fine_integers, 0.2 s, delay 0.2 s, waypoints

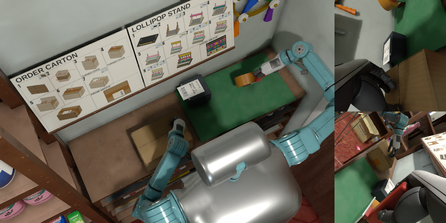R 429 -430 237, 32 7 -94, 8 99 10, 15, tips 17 31 124, 19 62 125, 5 61 126. L 421 29 129, 42 27 -87, -64 76 -8, 32, tips 13 -25 124, 21 -70 125, 4 -73 126. Base. Camera -167 264 1648, 40 -15 -90, -45 -89 -5
42878,-42994,23666,1354,28131,1271,1541,1709,3112,12392,1871,6161,12487,548,6145,12567,42116,2936,12921,-9308,24570,1404,3203,1280,-2459,12374,2088,-7048,12452,436,-7277,12570,0,0,0

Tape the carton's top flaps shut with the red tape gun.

46007,-43457,25166,3411,30482,1621,23,2062,6684,10739,1996,3834,11477,471,4674,11852,42176,3050,12361,-9197,24669,1474,3555,1469,-2142,12456,2152,-7115,12469,438,-7269,12574,33,-30,0
